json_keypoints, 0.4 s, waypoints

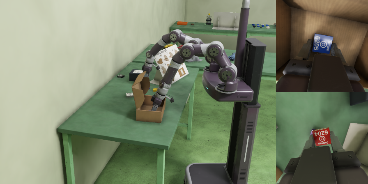R 539 -472 73, 17 -5 -98, -31 -95 0, 50. L 502 45 23, 34 -6 -94, -19 -98 0, 63. Base. Camera 603 1980 965, 0 -93 -38, -100 0 0
{"right": {"points": [519.0, -465.2, 190.8, 549.6, -438.4, 72.6, 528.2, -504.8, 72.6]}, "left": {"points": [461.1, 52.3, 134.9, 494.5, 4.1, 22.4, 510.2, 85.5, 22.7]}, "base": [0.0, 0.0, 0.000]}

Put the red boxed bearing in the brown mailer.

{"right": {"points": [482.7, -325.5, 228.5, 511.5, -299.0, 110.2, 493.5, -363.1, 110.2]}, "left": {"points": [462.2, 54.7, 234.6, 494.2, 7.1, 121.3, 512.8, 87.9, 122.9]}, "base": [0.2, 0.0, 0.000]}
